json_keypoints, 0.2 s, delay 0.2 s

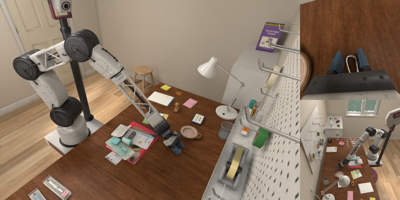R 717 270 22, 77 0 -64, 0 -100 0, 38. Camera 961 -424 901, -46 67 -58, 82 57 1
{"arm": {"points": [625.4, 269.4, 99.5, 717.2, 298.7, 22.3, 717.3, 240.5, 22.3]}}

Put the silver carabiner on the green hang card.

{"arm": {"points": [625.3, 269.4, 98.5, 717.1, 294.8, 21.2, 717.2, 244.4, 21.3]}}
